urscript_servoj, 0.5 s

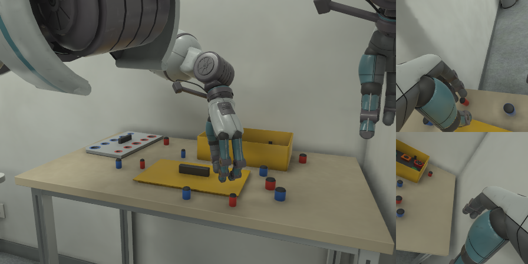R joints 39 147 -41 141 46 -5 83, 444 -464 237, 0 0 -100, 100 0 0, 119, tips 21 -14 152, 30 130 154, 6 130 155. L joints 121 20 -105 117 107 -45 -39, 436 -165 77, 0 0 -100, 57 82 0, 29, tips 21 -33 153, 30 -83 155, 5 -82 155. Torso joints 408. Base. Camera -178 -529 351, 79 56 -25, 58 -81 2
servoj([0.6808, 2.5650, -0.7210, 2.4673, 0.8100, -0.0830, 1.4448]) # right
rq_move(0) # right
set_thumb([0.021, -0.014, 0.152]) # right
set_index([0.030, 0.130, 0.154]) # right
set_middle([0.006, 0.130, 0.155]) # right
servoj([2.1077, 0.3573, -1.8410, 2.0478, 1.8665, -0.7835, -0.6818]) # left
rq_move(193) # left
set_thumb([0.021, -0.033, 0.153]) # left
set_index([0.030, -0.083, 0.155]) # left
set_middle([0.005, -0.082, 0.155]) # left
set_torso([0.408])
set_base([0.000, 0.000, 0.0000])

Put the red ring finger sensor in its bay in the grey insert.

servoj([0.6843, 2.5701, -0.7227, 2.4677, 0.8113, -0.0764, 1.4455]) # right
servoj([2.0989, 0.2821, -1.8287, 2.0066, 1.8830, -0.7883, -0.6973]) # left
set_thumb([0.022, -0.034, 0.153]) # left
set_torso([0.406])
set_base([0.000, 0.000, 0.0001])
